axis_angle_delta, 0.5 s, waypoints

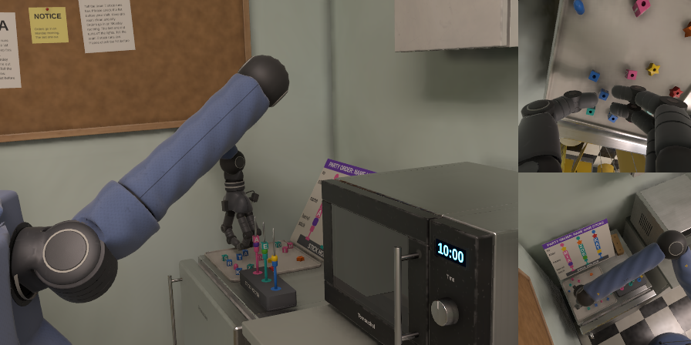R 742 -516 41, -4 -4 -100, -78 -62 6, 18, tips 0 -21 159, 15 20 160, -15 19 160. Base. Camera -1040 -617 597, 98 2 -18, 1 -100 -5

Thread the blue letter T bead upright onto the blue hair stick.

position: 0.1 0.0 -3.0; rotation: 0.00 0.02 1.00 3.3; gripper: 1.8; thumb: 0.0 -0.1 0.0; index: 0.0 0.1 0.0; middle: 0.0 -0.1 0.0
base: 0.0 0.0 0.0
